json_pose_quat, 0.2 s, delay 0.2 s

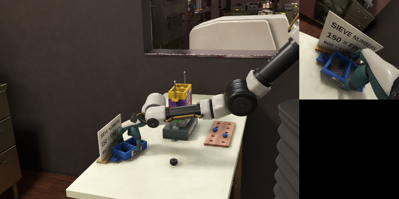R 593 -471 794, 9 -3 -100, 80 -59 9, 71, tips 15 3 125, 24 91 126, 6 89 125, -10 40 66, -21 39 59. Base. Camera 495 756 1375, 1 -95 -31, -100 1 -5
{"arm": {"position": [0.593, -0.471, 0.794], "rotation": [0.036, 0.892, 0.450, 0.033], "gripper": 0.071, "thumb": [0.015, 0.003, 0.125], "index": [0.024, 0.091, 0.126], "middle": [0.006, 0.089, 0.125], "ring": [-0.010, 0.040, 0.066], "little": [-0.021, 0.039, 0.059]}, "base": [0.000, 0.000, 0.000]}

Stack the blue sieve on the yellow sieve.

{"arm": {"position": [0.593, -0.471, 0.793], "gripper": 0.070, "thumb": [0.015, 0.005, 0.125], "index": [0.024, 0.090, 0.126], "middle": [0.007, 0.089, 0.125], "ring": [-0.010, 0.040, 0.067], "little": [-0.021, 0.039, 0.060]}}
